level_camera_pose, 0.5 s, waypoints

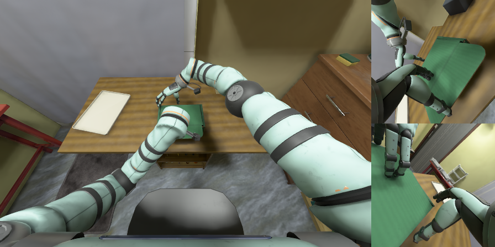R -84 467 412, -20 98 -7, -93 -21 -31, 81, tips 13 -10 103, 18 89 104, 3 90 105. L -46 457 262, -20 98 -5, -8 -6 -99, 78, tips 13 6 105, 18 -85 105, 3 -84 105. Base. Head 0 48. Camera 1317, 0 85 53, 100 0 0
R479617353480598493407479469081t500500500i500500500m500500500 L489614316480598495492494401078t500500500i500500500m500500500 B500500500 E500500

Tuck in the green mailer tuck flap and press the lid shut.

R480622351480598494406479471081t500501500m500501500 L491616314483597519490517402078t500499500i500501500
